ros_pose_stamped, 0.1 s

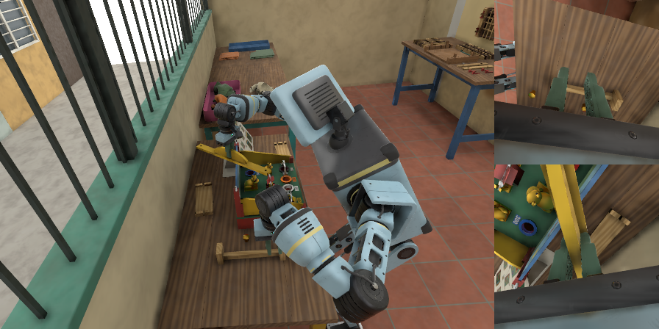R 544 -198 326, 1 -1 -100, 64 77 0, 12. L 401 331 301, 0 0 -100, 100 0 0, 22. Base. Camera 441 931 1065, 2 -81 -58, -100 3 -8
right_pose: {position: {x: 0.5438, y: -0.1979, z: 0.3257}, orientation: {x: 0.337, y: 0.941, z: -0.002, w: 0.004}}
right_gripper: {position: 0.0117}
left_pose: {position: {x: 0.4006, y: 0.3310, z: 0.3012}, orientation: {x: -0.708, y: -0.706, z: 0.001, w: 0.002}}
left_gripper: {position: 0.0223}
base: {forward: 0.0000, left: 0.0000, turn_left: 0.000}

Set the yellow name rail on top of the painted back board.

right_pose: {position: {x: 0.5402, y: -0.2057, z: 0.3217}, orientation: {x: 0.402, y: 0.915, z: -0.003, w: 0.004}}
right_gripper: {position: 0.0000}
left_pose: {position: {x: 0.4002, y: 0.3311, z: 0.3013}, orientation: {x: -0.708, y: -0.706, z: 0.001, w: 0.002}}
base: {forward: -0.0001, left: 0.0000, turn_left: 0.000}
